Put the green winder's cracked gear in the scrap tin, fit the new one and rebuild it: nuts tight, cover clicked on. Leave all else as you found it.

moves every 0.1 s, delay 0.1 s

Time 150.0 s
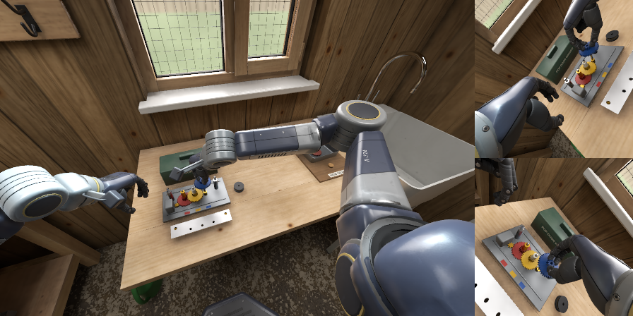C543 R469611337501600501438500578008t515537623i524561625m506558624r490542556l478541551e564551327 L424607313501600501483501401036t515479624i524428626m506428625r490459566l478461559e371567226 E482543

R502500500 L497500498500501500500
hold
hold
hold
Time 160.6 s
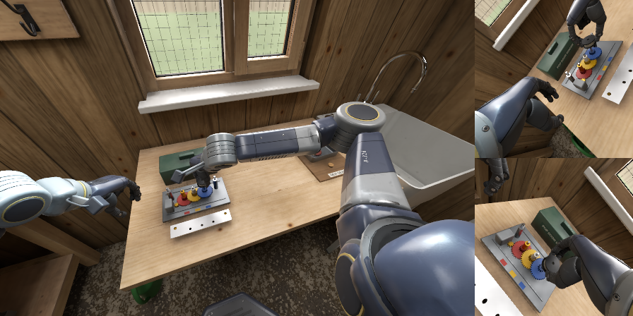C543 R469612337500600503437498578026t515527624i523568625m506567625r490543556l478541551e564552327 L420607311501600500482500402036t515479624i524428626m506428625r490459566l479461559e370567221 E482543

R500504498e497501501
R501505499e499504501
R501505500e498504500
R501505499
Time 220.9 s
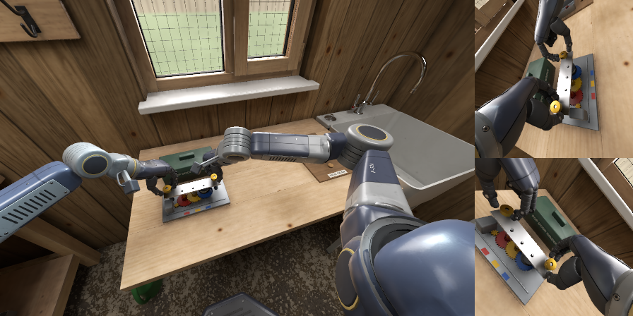C543 R478614344501600500432501573031t513524624i524570625m506570624r490543557l478542552e574564324 L439614331500600500442500419030t516476624i524430625m505430625r490459557l478460552e376568250 E482543

R501499500500461501500m500501501r500498505l500499504 L500499499500464500500t499502500m501499500r500500503l500501503e505516508
R500500500499461501500r500500504l500500503 L500500500500463500500r500500502l500500502
R500500500500462501500t501503500i500499500m500498500r500500505l501500504 L500500500500464500500t499497500i499502500m500503500r500501505l501501505
R500500499500468501500t500512500i500491501m500489500l501499503 L500500500500471500500t499488500i499511500m500511500l501500504
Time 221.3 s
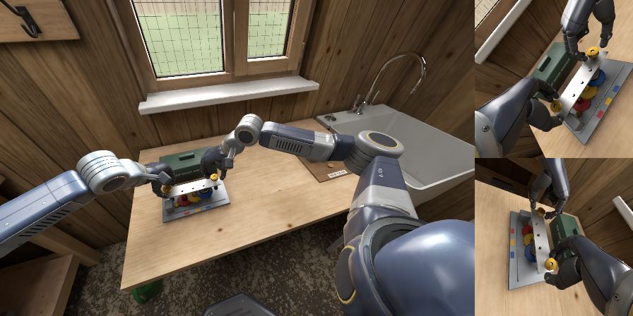C543 R478614345500600500402500521035t515522624i524572625m506571625r490541563l478540557e579567321 L439614331500600500494500400035t515478624i524428625m506428625r490460562l478461556e377570252 E482543

R500500499500477500500i500490501m500488500 L500501499500479500500i500512500m500512500r500500503
R500500499501488500500t500504500i500489500m500495500 L500501499500488500500t500498500i500501500m500502500
R501500498501496500500t500501499i499497499m500499499 Lt501492497i499502498m500504497r500499498l500500499
R501500498500499500500t501511497i499495498m500496498r500501498l500500499 Lt503483494i498505497m500507495r500500497l500500497
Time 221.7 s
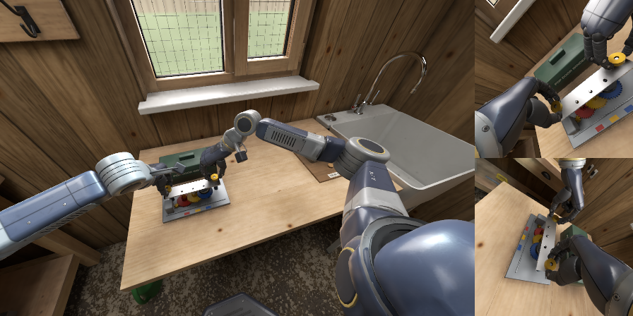C543 R478614345500600500400500493021t515528625i525565626m506563626r490540566l479539560e576572322 L439614331501600500521500402023t514472625i524435626m506434626r490460566l479461560e380570258 E482543

Rt502519494i498492497m500492497r500500497l500500497 Lt503480493i499509497m499510495l501500497
R501500499500501500500t503522493i498489497m500490496l501500497 L500499499500501501500m499510496r500500497
R501500499500514499500r500500497e506491499 L500499499500514500500t501487497i499507499m500508498r500500497l501499497e494497490
R501499499500530499500i498488496m499490496r500500497l501501497 L500499499500530500500t501489497i499506499m500507498e488495479
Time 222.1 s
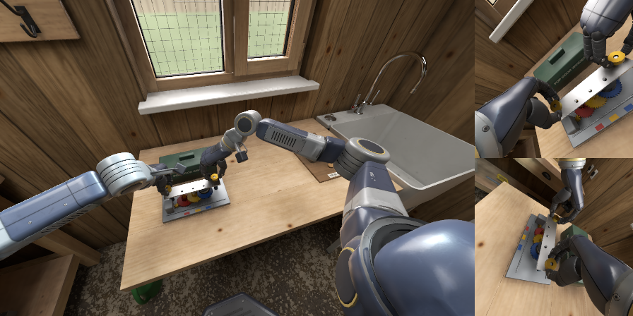C543 R478614345500600500400500496018t514531624i524565626m506563625r491540563l479539557e576573322 L439615331500600500517500401019t516469624i524435625m506435625r490460562l479461557e380570258 E482543

R501499498500538500500 L500499499500538500500t500488497r500500497e489496478
R501500499500539500500m499489496r500500497e503494499 L501500499500539500500t498487496r500500497l500500498
R501500499500539500500t507521493r499500497l500500498e493518502 L503500498500539499500t498486495i499510497l500500498
R501499500500531501500t505511497i499495499m500494498r500500499l500500499e489522503 L504499498500530499500t498493498i499506499m500502499r500500499l500500499
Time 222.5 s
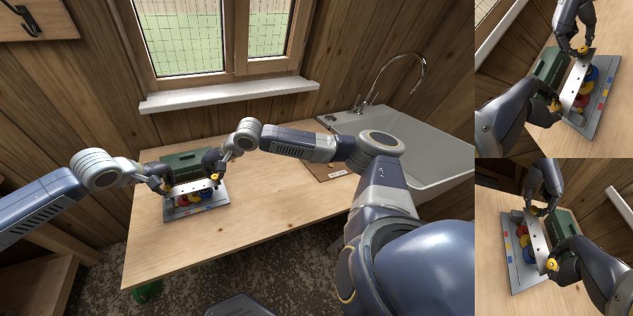C543 R479615345500600500413501549018t510531624i524563625m506563625r491540560l479540554e580566321 L439615331499600499462499407018t518469624i524433626m505437624r490460559l479460553e376568250 E482543

R501498500501515500500t502500500i500501500m500499500r500500501l500500501 L504498498500515499500t499501500i500501500m501499500r500500502l500500501
Rt503498500i500502500m500501500 Lt498503500i500499500m501497500r500500502
R501498499500501500500t503497500i500503500m500503500 Lt498503500i500498499m501496500
Rt502497500i500504500m500504500r500500501 L503498497t499503500i500496500m500497500
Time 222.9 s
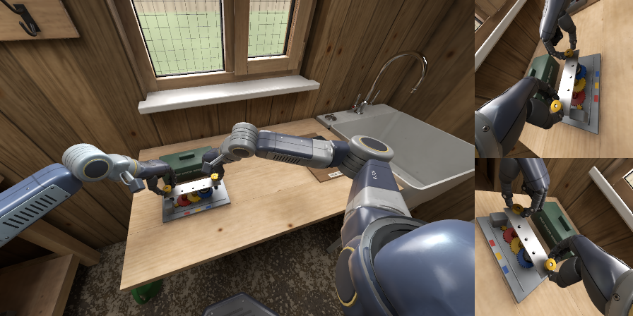C543 R479614345500600500425500566022t510528624i524566625m506564626r491540560l479540555e577571321 L439614331500600500444500417023t518472624i524433626m506435625r490460560l479460554e376570249 E482543

Rt502493500i499507500m500508499r500500502l500500501 Lt499507500i500493500m500493500r500500502l501500502
R500499499t502493501i499508500m500507500l500500502 Lt498507500i500496500m500492500r500500503l500500503
Rt503495501i500504500r500500502 Lm501495501r500499503
Rr500500502l500500502 Lt498503501r500500503
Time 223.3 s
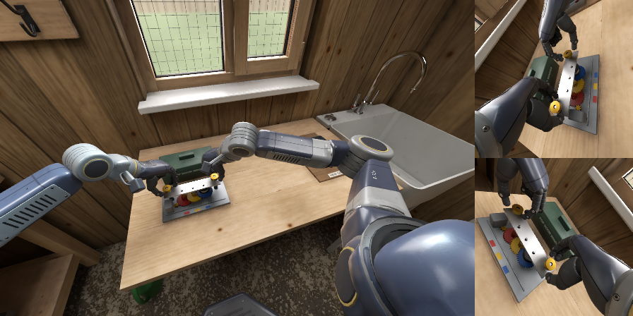C543 R478613345500600500425500566036t513522624i523574626m506572625r491540562l479540556e577571322 L439614331500600499444500417036t517478624i524427625m506427625r490460562l479460556e376570249 E482543

R501492499l500500502 L501491501t499497500i500501500r500500503l500501503
R502478499t501500500r499500502 L501475503t500489499i499504500m500504499r500500501l501501501
R512473498t501501500i500499500 L502472507501496500500t500496499i500501500m500502499r500500501l500501502
R529480497r500500502l500499501 L504482514501489500500t500490498i499505499m500506498r500500499l500500499e506482515
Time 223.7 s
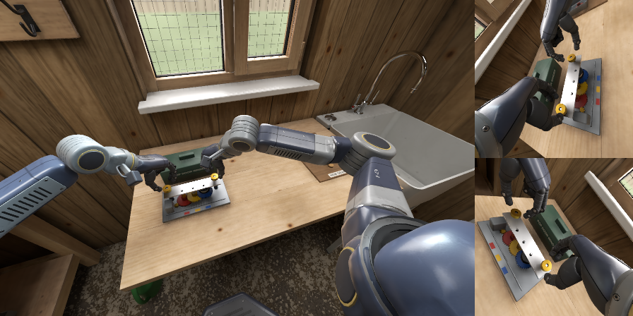C543 R479607345500600500425500566038t514521625i524574625m506573626r490540564l478540558e577569322 L440607332500600500445500416030t516473624i523429625m506428625r491460565l479461559e376567250 E482543

R542488496500501500500i500499500 L506492520500484500500t499506501i500499500m500500501r500500501l500500501
R546493496 L507496523500482500500m500499501
R546496496500501500500 L507498525500482500500t499507501
R545497496e535504468 L506498525500482500500
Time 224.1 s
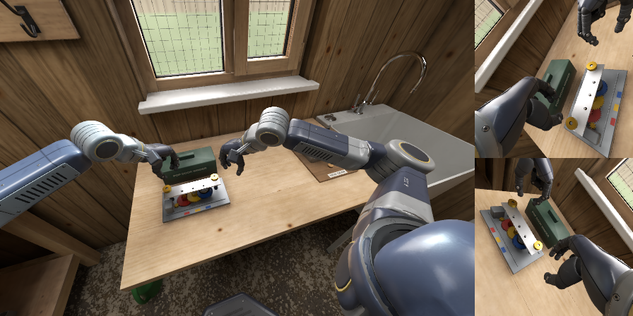C543 R495603344500600500426500567036t515521625i524573625m506573626r490540566l478539559e590569314 L441604340500600500464500407030t515475624i523430625m507430625r491460566l479461559e379561258 E482543

R539496496499501500500 L505498524500482501500e517489525
R531496496 L505497524501482501500e518487523
R520498497 L506497525501483500500
L506498525500483500500
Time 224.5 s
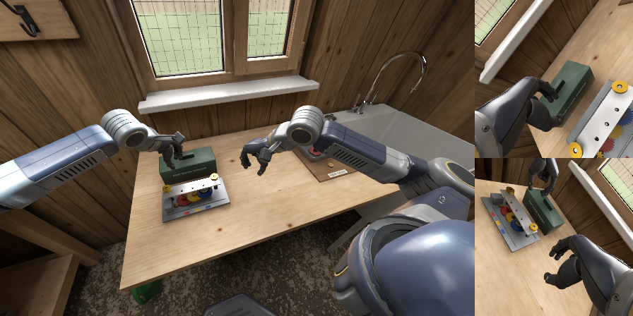C543 R513601342500600500427500568036t515521625i524572625m506573626r490540566l478539559e603569300 L444602353500600500494500400034t515477624i523429625m507429625r491460566l479461559e386555269 E482543

L505498525500482500500
R499500499 L505499524500482500500
L505501521501484500500
L504505517501487500500
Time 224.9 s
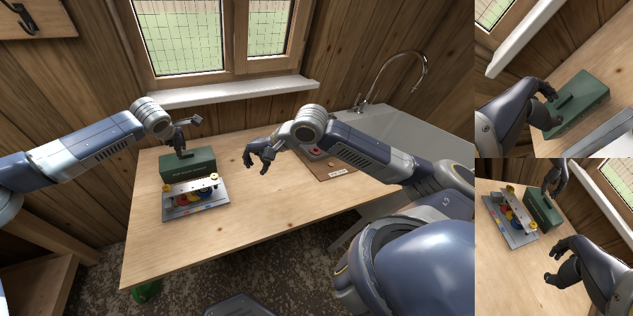C543 R514600342500600499427500568036t515521625i524573625m506573626r490540566l478539559e605570299 L447601365500600499521499402034t515477624i523429625m507429625r491460566l479461559e397553279 E482543

L502506510500492500500e514498510
L500503503e507497505
Le501500501
L500500498501500500500
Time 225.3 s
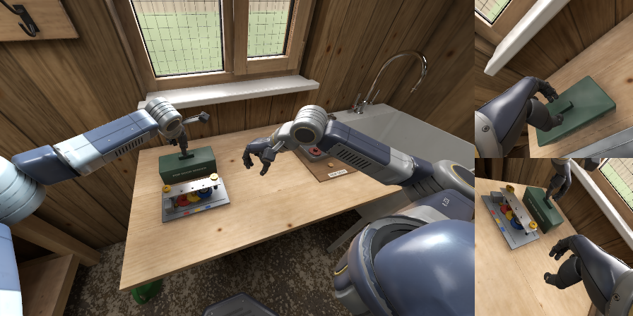C543 R514601342500600499427500568036t515521625i524572625m506573626r490540566l478539559e604570298 L448604369500600499531499405034t515477624i523429625m507429625r491460566l479461559e403553284 E482543

hold
hold
L499499499
hold
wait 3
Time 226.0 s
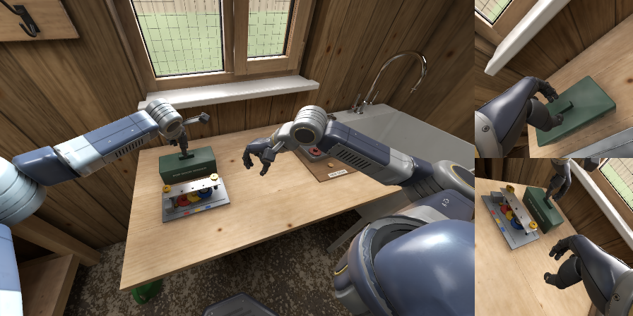C543 R514601342500600499427500568036t515521625i524572625m506573626r490540566l478539559e605570298 L448604369500600500531500405034t515477624i523429625m507429625r491460566l479461559e403553284 E482543

L499499498
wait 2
L499499499
hold
L499501499
L499508498500499500500
L499515498500498500500
L500515499
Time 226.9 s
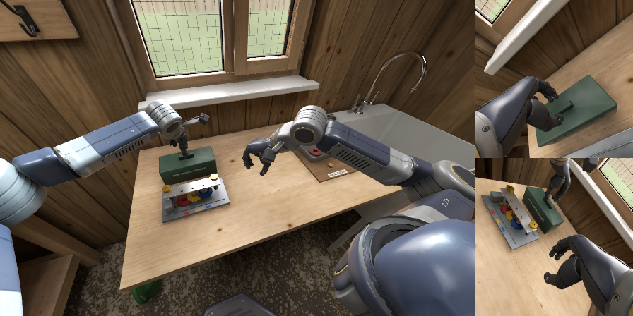C543 R514601342500600499427500568036t515521625i524572625m506573626r490540566l478539559e605570299 L447606369500600500532500405034t515477624i523429625m507429625r491460566l479461559e403554284 E482543

L500511499t500496500i500503500m500504500
L499506498i500504500m500505500
L499502498t500496500m500505500
Lt500496500i500504500m500505500
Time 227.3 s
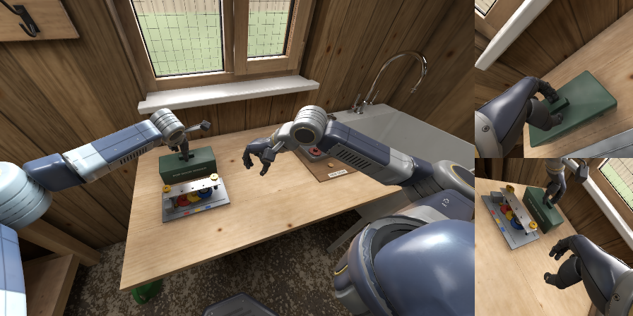C543 R514601342500600499427500568036t515521625i524572625m506573626r490540566l478539559e605570298 L447611369500600500533500405028t515475624i523431625m507432625r491460566l479461559e403557284 E482543

Li500504500m500505500
Lt500497500i500504500m500505500
Lt500497500i500504500m500505500
Lt500497500i500504500m500505500
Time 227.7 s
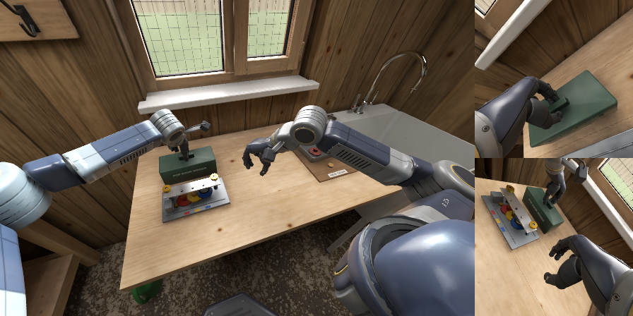C543 R514601342500600499427500568036t515521625i524572625m506573626r490540566l478539559e605570299 L447611369500600500532500405019t515471624i523436625m507438625r491460566l479461559e403557284 E482543

Lt500496500i500504500m500506500
Lt500496500i500504500m500500499
Lt500501500i500504500m500499499
Li500505500
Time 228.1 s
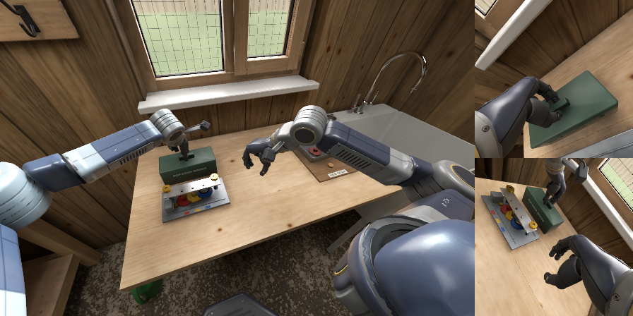C543 R514601342500600499427500568036t515521625i524572625m506573626r490540566l478539559e605570299 L447611369500600500532500405014t515469625i523440625m507441626r491460566l479461559e403557284 E482543

Lt500493498i500502499m499505499
Lt501485496i499504498m499508498r500500497l500500498
Lt502479494i499506497m499510497l501500497
L500493499t502481494
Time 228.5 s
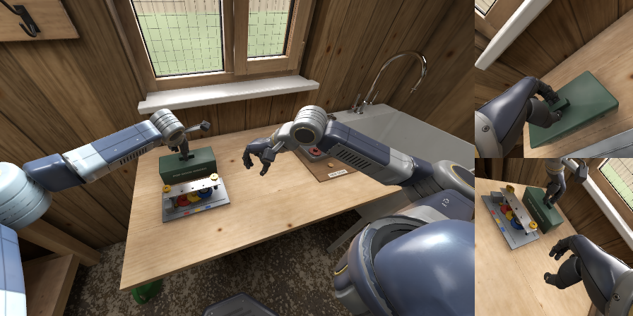C543 R514601342500600499427500568036t515521625i524572625m506573626r490540566l478539559e605570299 L447611369500600500533500405012t515469624i524442625m506442625r491460566l479461559e403557284 E482543

L500478499m500509496r500500497l501499497
L501463496t501483494i498508497e502482500
L503455489r499500497l500500498e500476497
L506456480r499500497l500500498e497477494
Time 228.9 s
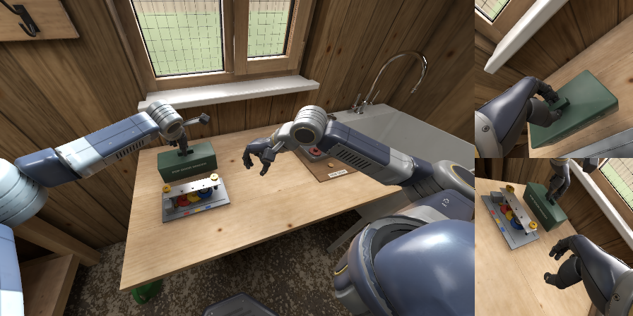C543 R514601342500600499427500568036t515521625i524573625m506573626r490540566l478539559e605570298 L448603368500600500533500405011t515467624i524441625m507442626r491460562l479460555e403553283 E482543

L510464468e493479490
L513474460r500499497l500499498e491484489
L514481455e492485489
L515486453500501500500e492487489
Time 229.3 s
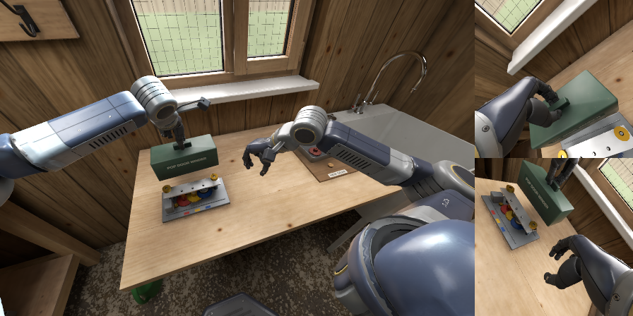C543 R514601342500600499427500568036t515521625i524572625m506573626r490540566l478539559e605570298 L451588358500600500532500405011t515467624i523441625m507442626r490460559l479460553e400544279 E482543

L515489454m499510495r500499499l500499499e494490491
L513497461e496495494
L508511475e498503499
L504517488r500499499l500499499e498507501
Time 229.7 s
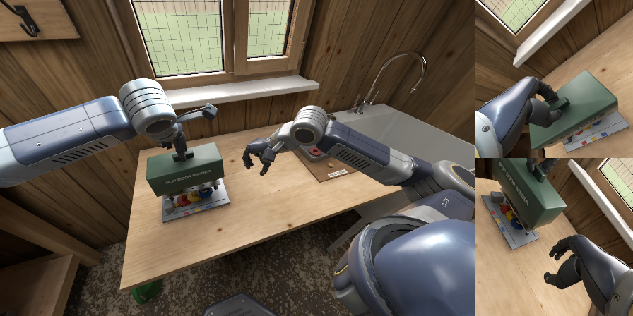C543 R514601342500600499427500568036t515521625i524572625m506573626r490540566l478539559e605571299 L458583337500600501532501405011t515468624i523441625m506442625r490459557l478459552e396539275 E482543

L501510496
L500502498499501500500
hold
hold
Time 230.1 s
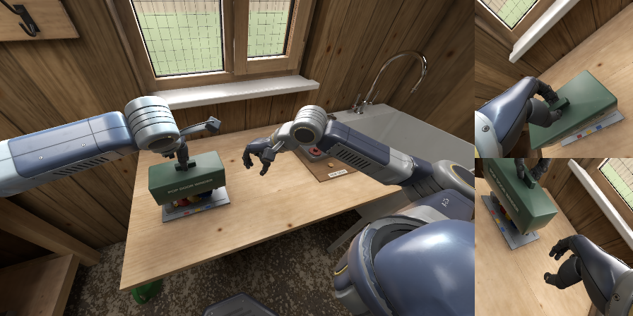C543 R514601342500600499427500568036t515521625i524572625m506573626r490540566l478539559e605570299 L459588334500600500531500405011t515468624i523441625m506442625r490458556l478458551e396540275 E482543

hold
hold
hold
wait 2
L500507499502502500500
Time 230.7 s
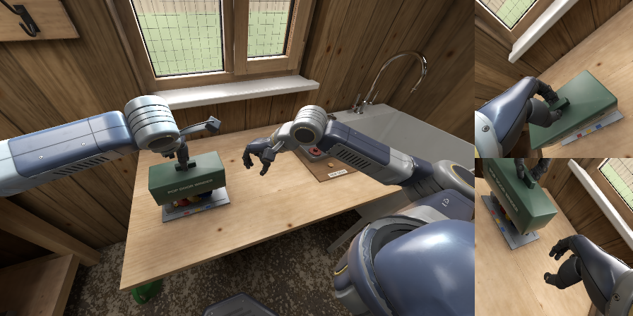C543 R514601342500600499427500568036t515521625i524572625m506573626r490540566l478539559e605570299 L459588334500600500531500405011t515468624i523441625m506442625r490458556l478458551e396541275 E482543

L500517499503504501500
L499525499
L499529499e497513502
L499528499e498512502
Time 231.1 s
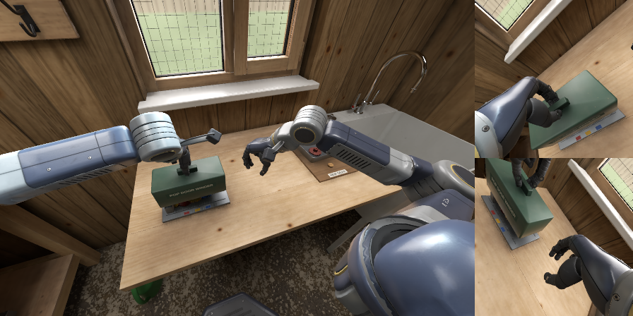C543 R514601342500600499427500568036t515521625i524572625m506573626r490540566l478539559e605570299 L459593334499600502527502404011t515468624i523441625m506442625r490458556l478458551e395545275 E482543

L500524498e498513502
L500517498e500509502
L499510499t500484495i499507498r499499499
L500506499
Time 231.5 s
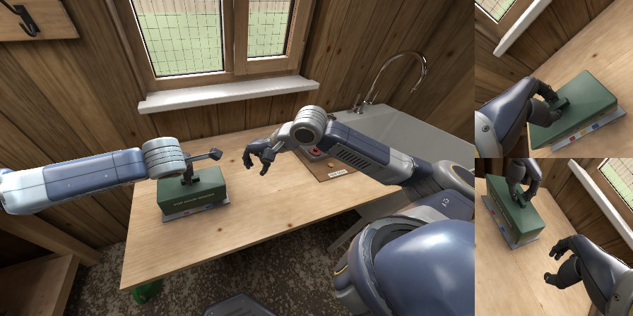C543 R514601342500600499427500568036t515521625i524572625m506573626r490540566l478539559e605570299 L459606334499600502527502404011t515468624i523441625m506442625r490458556l478458551e394549276 E482543

L500504498
L500505498
L500507498
L500509498
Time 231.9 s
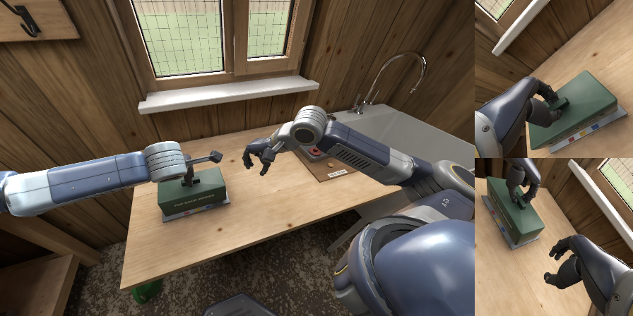C543 R514601342500600500427500568036t515521625i524572625m506573626r490540566l478539559e605571299 L459608335499600503528503404011t515467624i523441625m506442625r489457556l478458551e394551277 E482543

L500512499
L499513499t502483494m499509496
L500515498
hold
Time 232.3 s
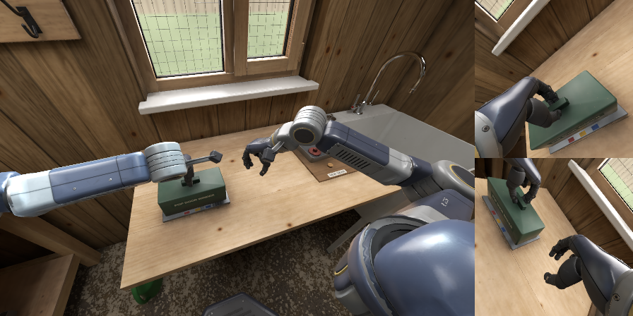C543 R514601342500600500427500568036t515521625i524572625m506573626r490540566l478539559e604571300 L459608335499600503528503404011t515467624i523441625m506442625r489457556l478458551e394551277 E482543

L500514498
L500510498
L500505498
L500500498
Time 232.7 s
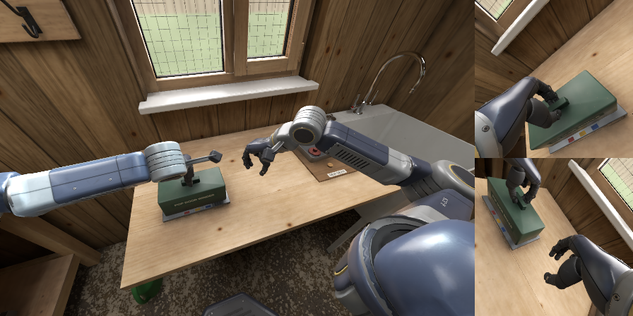C543 R514601343500600500427500568036t515521625i524572625m506573626r490540566l478539559e604571300 L459608335500600503528503404011t515467623i523441625m505442625r489457556l478458551e394552277 E482543

L500496498e502493500
L501495498e501494500
L501496498
hold
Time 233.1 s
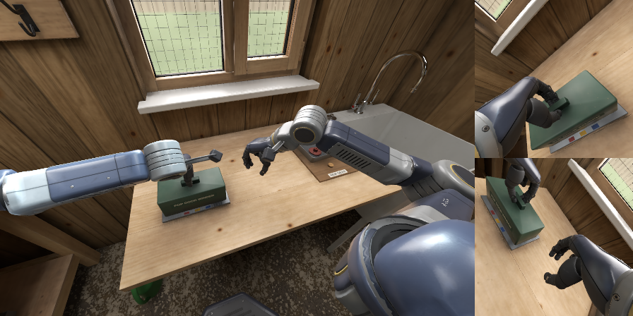C543 R514601342500600499427500568036t515521625i524572625m506573626r490540566l478539559e605570298 L459607334499600502528502404011t515468624i523441625m506442625r489457556l478458551e394550276 E482543

hold
L500498498t501487496i499506498m500507497
Lt500496499i500502499m500502499
Lt500501500i500499500m500499500
L500497499t500502500i500498500m500498500
L500497499t500503500i500497500m500497500
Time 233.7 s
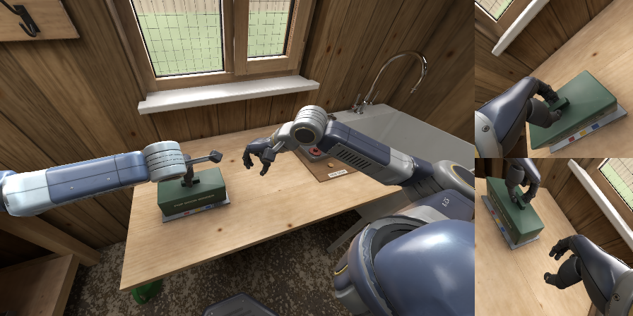C543 R514601342500600499427500568036t515521625i524573625m506573626r490540566l478539559e605570298 L459607334499600502527502404014t515469624i523439626m506440626r489457556l478458551e394550276 E482543

L500496499t500504500i500496500m500496500
L499486498t500509500i500490500m500489500r500502504l501502503
L497475496t500502501i500496500m500495500r500501504l501503504
L490474487500503500500t500505500i500493499m500493499r500502507l500501504e488487485
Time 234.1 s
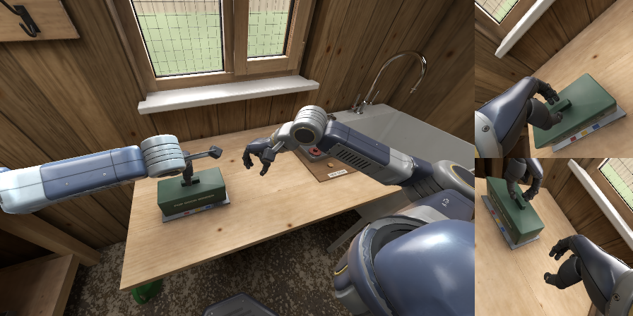C543 R514601342500600499427500568036t515521625i524572625m506573626r490540566l478539559e605570299 L459604334499600502527502404023t515473624i523435626m506435626r490458556l478458551e394549276 E482543

L481478476500506500500t500503500l500501502e478489473
L475485469499507500500i500496500m501496500r500500504l500500502e471495464
L472491466499508499500r500500502e470503458
L472493465499508499500r500500502l501500502e471510455
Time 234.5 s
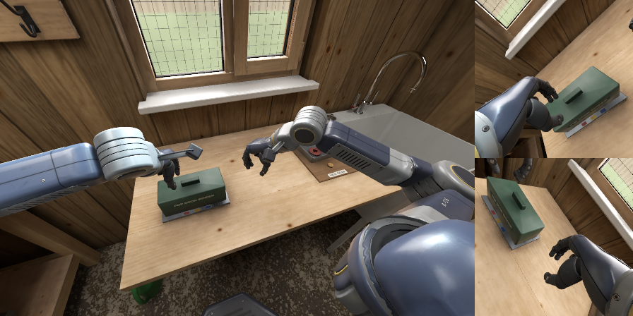C543 R514601342500600499427500568036t515521625i524572625m506573626r490540566l478539559e605571299 L451594324499600502519502402035t515478624i523428625m506428625r490459563l478460556e386544265 E482543

L473494466499508500500r500500502e474523457
L478495472499506500500l501500502e482523465
L484496480499504500500r500500501
L492497490499503500500l500500502
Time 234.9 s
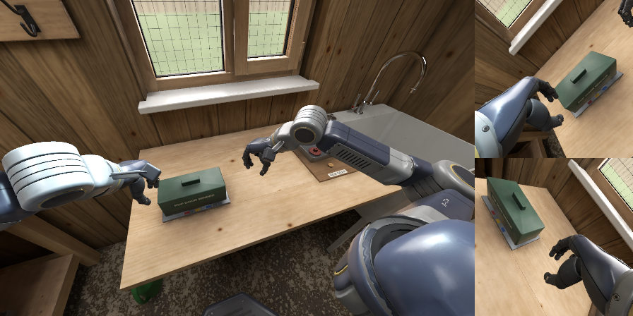C543 R514601342500600499427500568036t515521625i524572625m506573626r490540566l478539559e605571299 L440592311500600501509501400036t515478624i523427625m507427626r490459565l479460558e375552246 E482543

hold
hold
L501500499
hold
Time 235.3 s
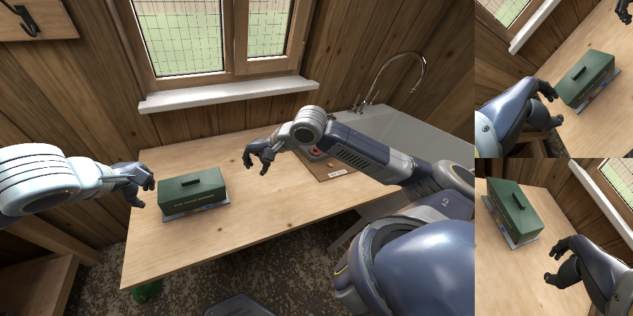C543 R514601342500600499427500568036t515521625i524572625m506573626r490540566l478539559e605570299 L439591309500600500506500400036t515479624i523427625m507427626r490459566l478460559e373553242 E482543

hold
hold
hold
hold
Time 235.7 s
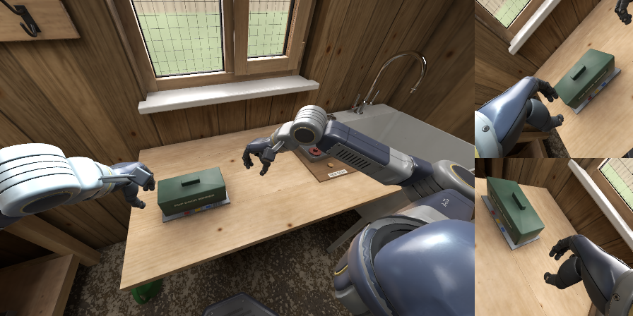C543 R514601342500600499427500568036t515521625i524573625m506573626r490540566l478539559e605570299 L439591309500600500507500400036t515479624i523427625m507427626r490459566l478460559e373553242 E482543

hold
hold
hold
hold
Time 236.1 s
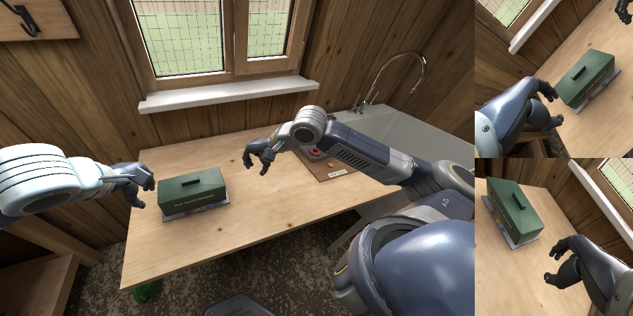C543 R514601342500600499427500568036t515521625i524572625m506573626r490540566l478539559e605570299 L439591309500600500507500400036t515479624i523427625m507427626r490459566l478460559e373553242 E482543

done
